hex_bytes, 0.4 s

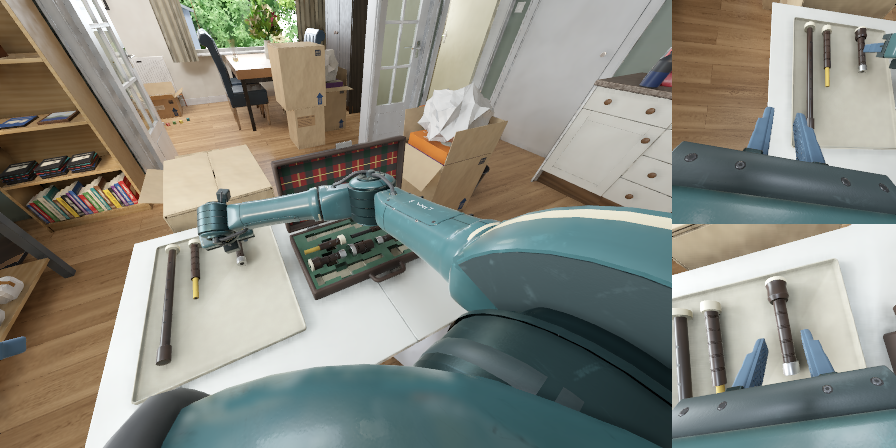R -280 465 433, -24 82 52, 91 0 42, 42. L -440 320 103, -17 79 59, 96 1 27, 25. Base. Head -35 43. Camera 539, 0 68 73, 100 0 0

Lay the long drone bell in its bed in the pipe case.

7C67F99F37EE7FA81B9D7800800800800800800C50800800800800800
